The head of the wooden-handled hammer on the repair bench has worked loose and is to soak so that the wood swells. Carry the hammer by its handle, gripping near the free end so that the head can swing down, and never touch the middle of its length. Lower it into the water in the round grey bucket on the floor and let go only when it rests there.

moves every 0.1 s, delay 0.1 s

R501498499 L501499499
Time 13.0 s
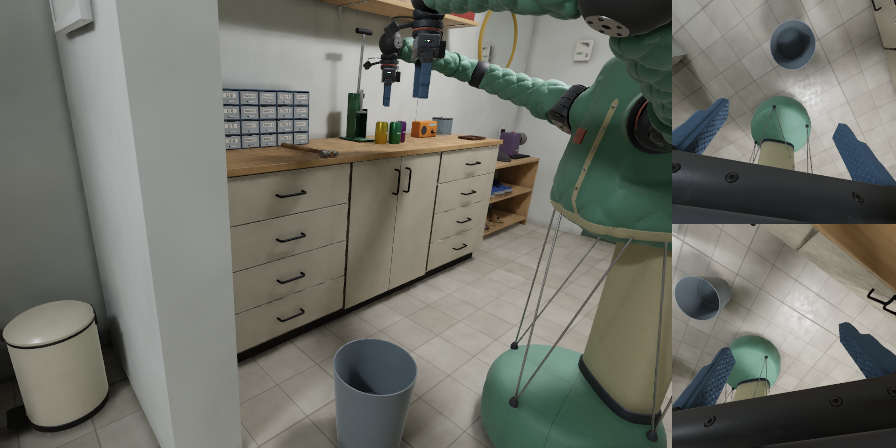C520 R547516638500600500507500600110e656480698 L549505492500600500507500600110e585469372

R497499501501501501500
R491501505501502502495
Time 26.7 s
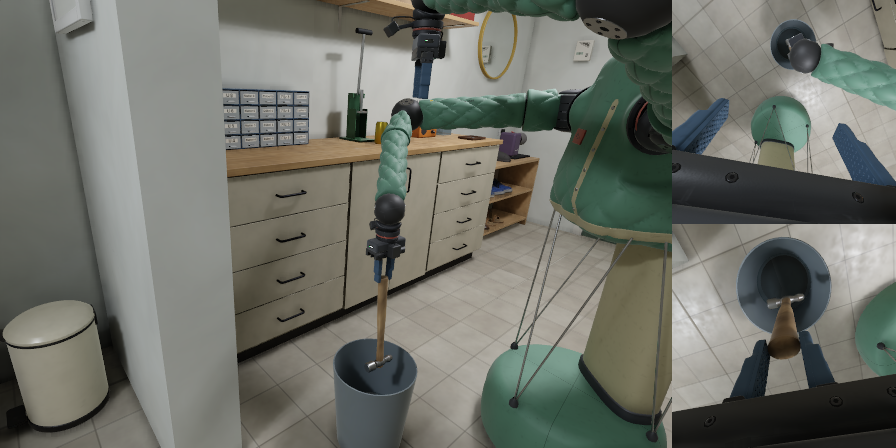C520 R539634505499600500582501557032e567521614 L549505492500600500507500600110e584469373

R500552502e500539483
R500552501e502541484
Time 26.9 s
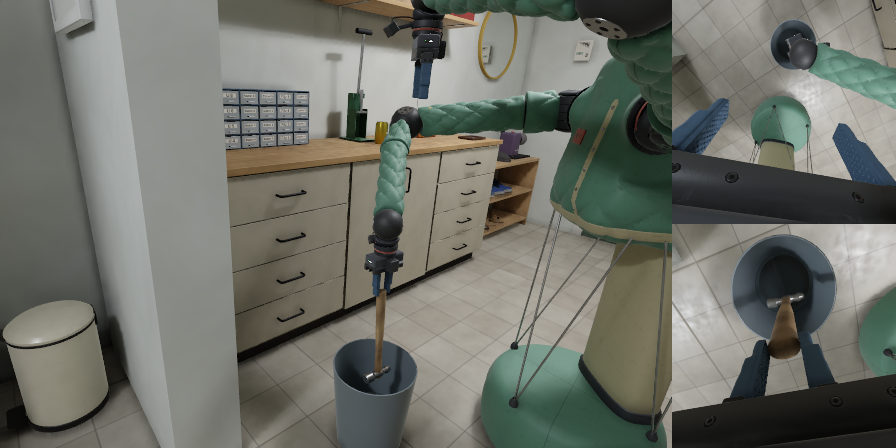C520 R538649505500600500582500557032e566528611 L549505492500600500507500600110e584469373

R500552501e503540483
R500553502e504540482
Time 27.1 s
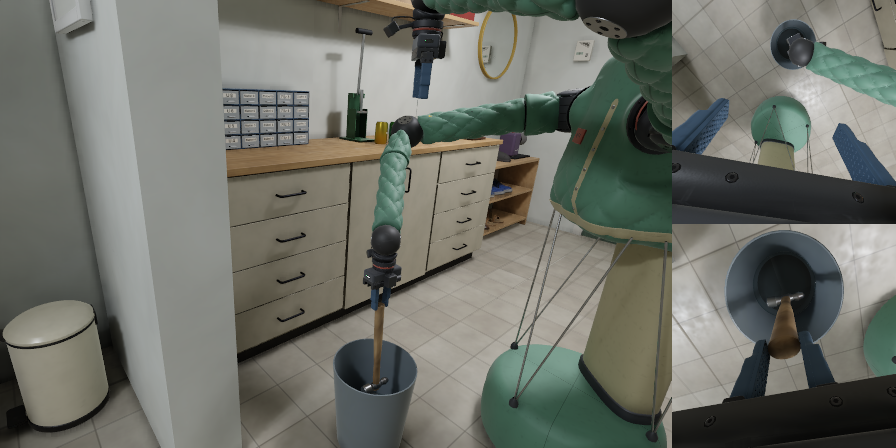C520 R538658505500600500582500557032e567535608 L549505492500600500507500600110e584468373

R500551501e505539481
R501553501e507541481
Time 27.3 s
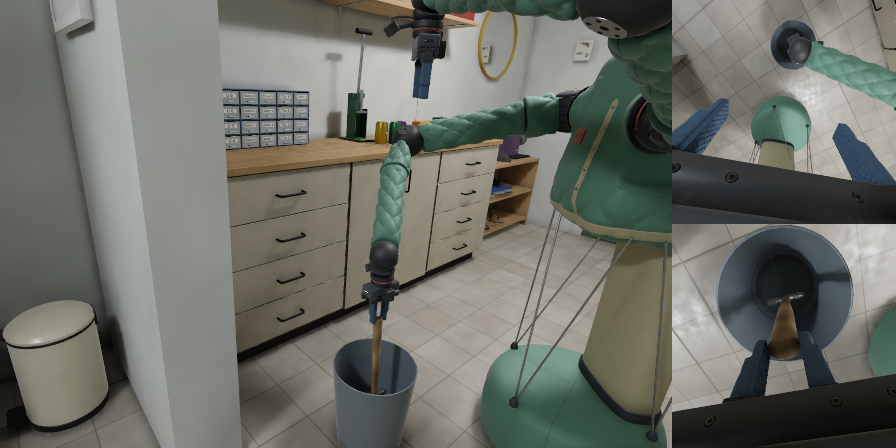C520 R538673505500600500582500557032e568543605 L549505492500600500507500600110e584468373

R500552501e508541479
R500549501e509539478
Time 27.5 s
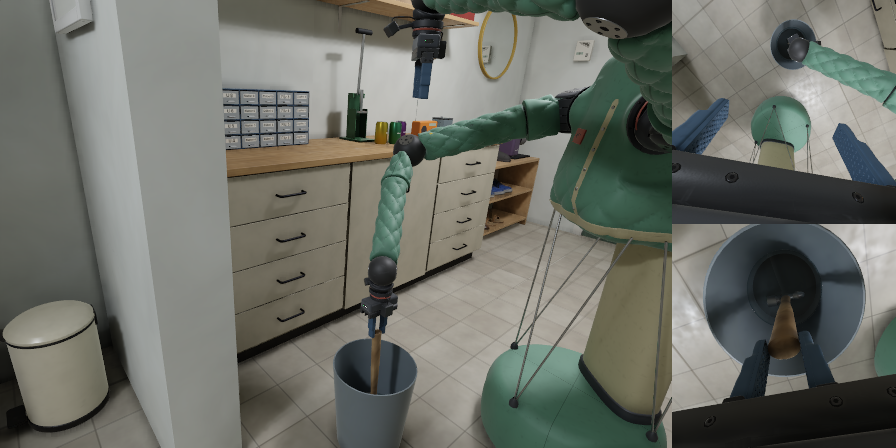C520 R538682505500600500582500557032e569551602 L549505492500600500507500600110e584468373

R500542502e509535480
R500534501e508529482
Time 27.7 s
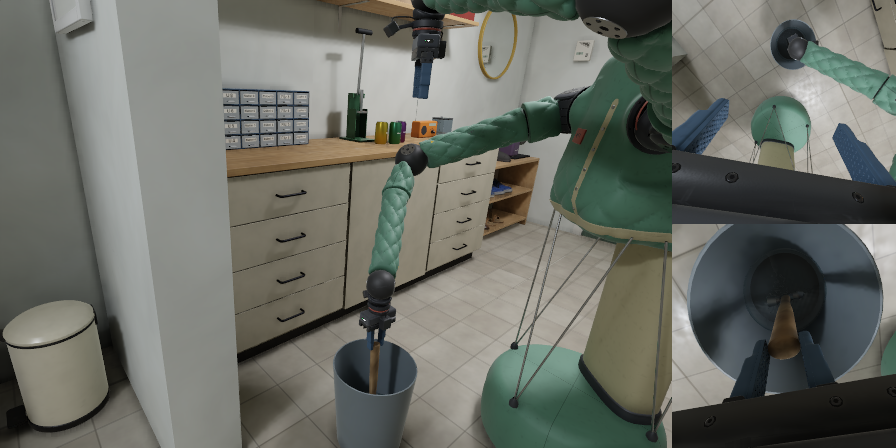C520 R538696505500600500582500557032e571559598 L549505492500600500507500600110e584468373

R500528501
R499522503
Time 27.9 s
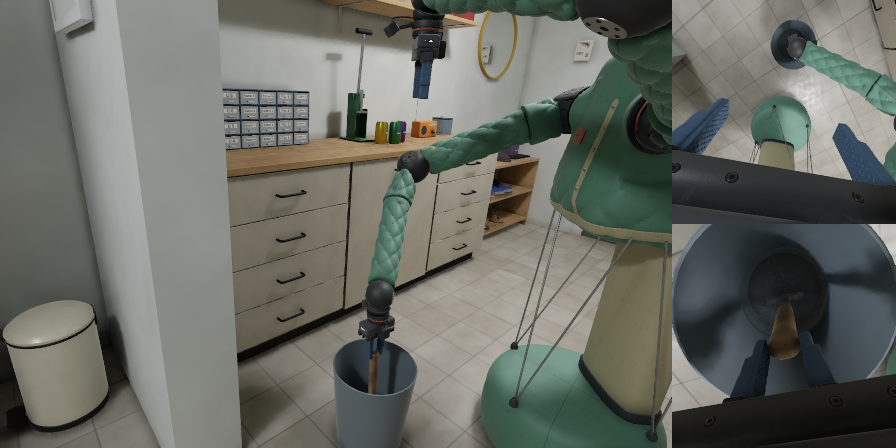C520 R537704505500600500582500557032e573565595 L549505492500600500507500600110e584468373

R494515512
R487508521
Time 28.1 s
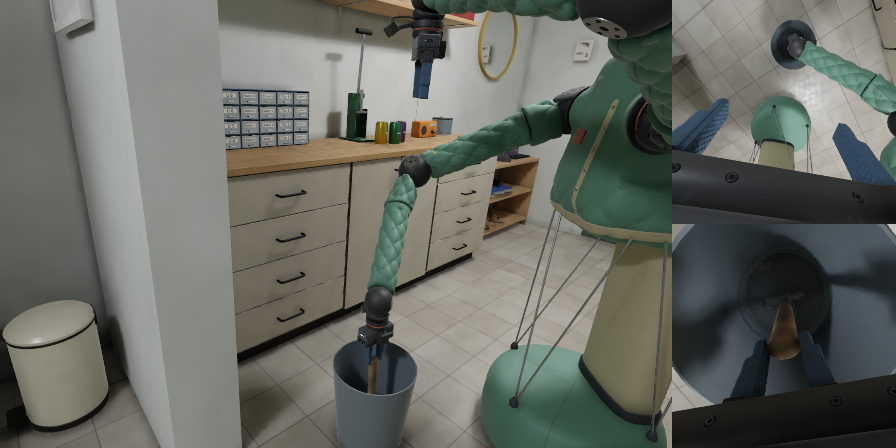C520 R537709506500600500582500558032e574568593 L549505492500600500507500600110e584468373

R482506529
R481509531
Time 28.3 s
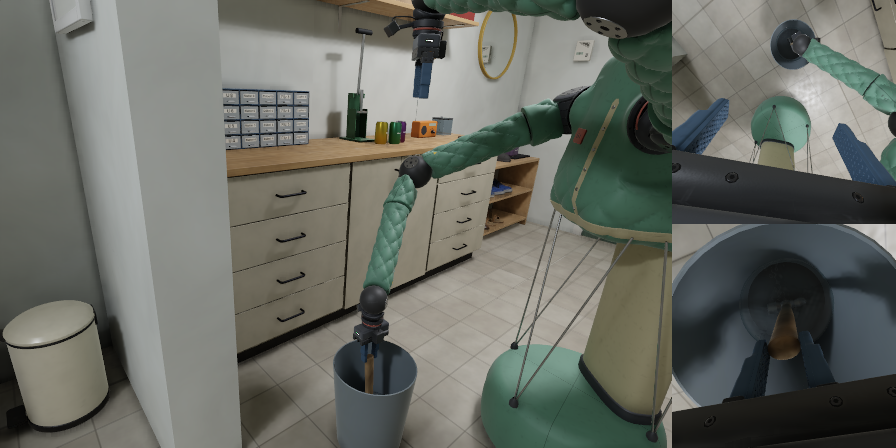C520 R534709510500600500582500558032e575569595 L549505492500600500507500600110e584468373

R481511532
R482513529
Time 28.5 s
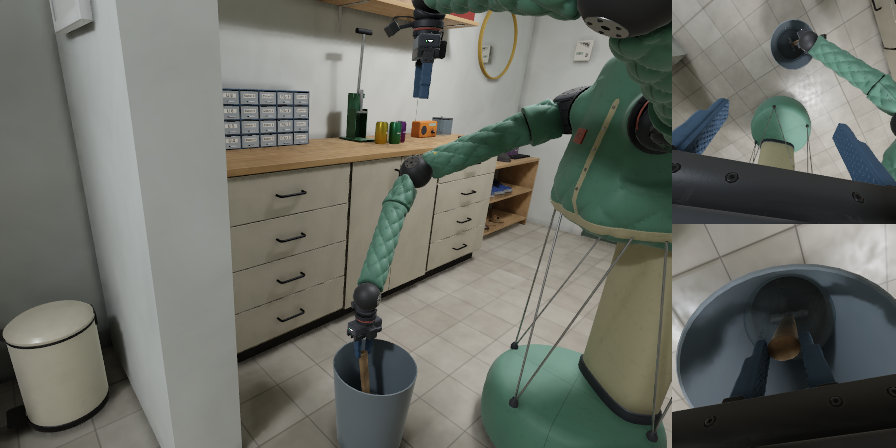C520 R528711518500600500582500558032e576570597 L549505492500600500507500600110e584468373

R487512524
R493510516
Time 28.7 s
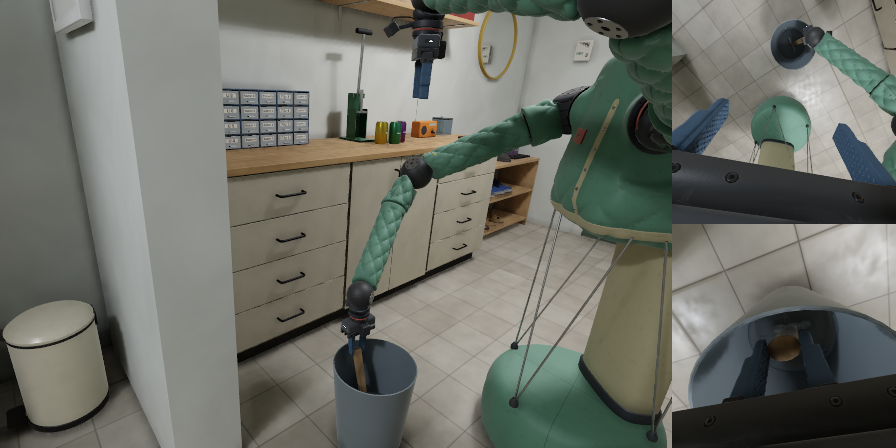C520 R525713523500600500582500557032e577571599 L549505492500600500507500600110e584469373

R498507508
hold
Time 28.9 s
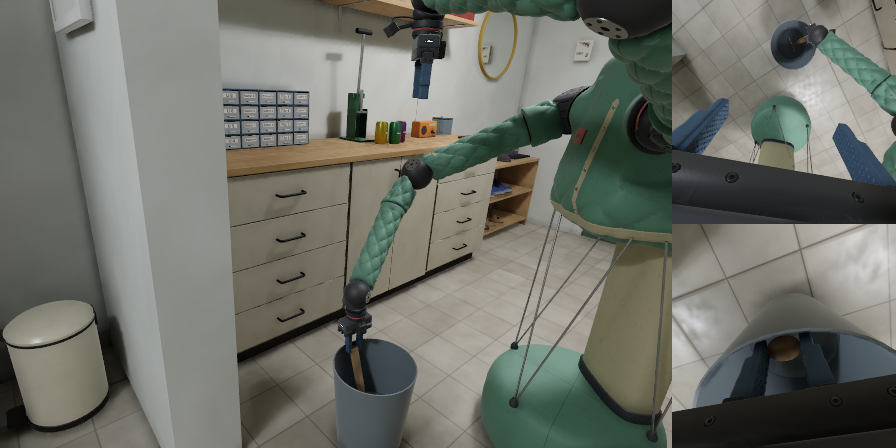C520 R522714527500600500582500557032e578572600 L549506492500600500507500600110e584469373

hold
hold
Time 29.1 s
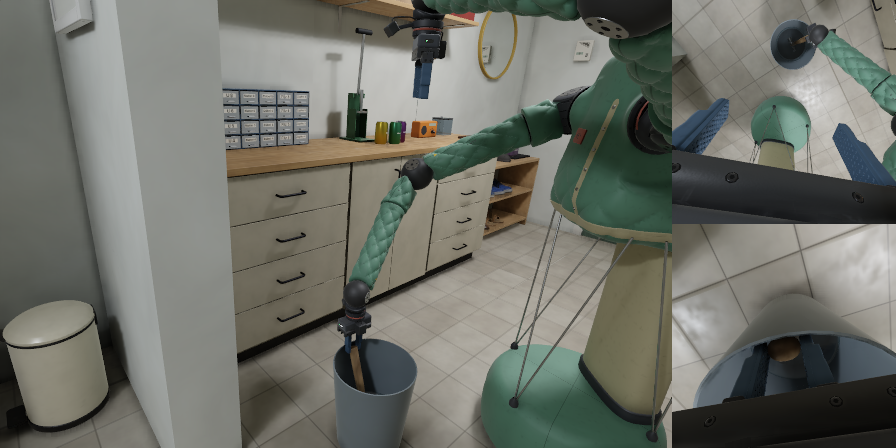C520 R522714527500600500582500558032e578572600 L549505492500600500507500600110e584469373

R503502500500500500510
R503499500500500500508
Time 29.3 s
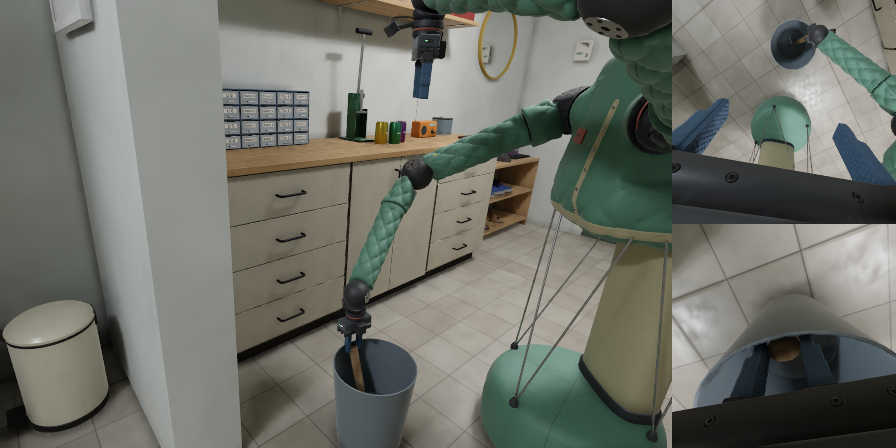C520 R522714527500600500582500558032e578572600 L549505492500600500507500600110e584469373

R503492499
R503482498500501500508
